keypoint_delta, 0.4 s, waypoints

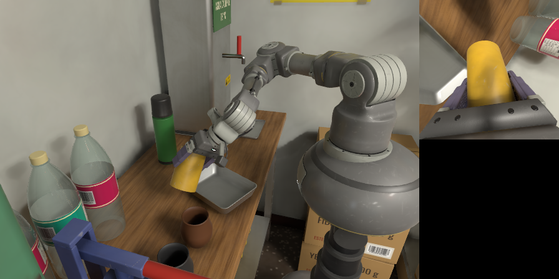R -82 503 752, -66 74 14, -71 -55 -44, 80. Camera 639, -2 49 87, 100 4 0

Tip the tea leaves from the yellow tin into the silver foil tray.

R511530497456488437494456576
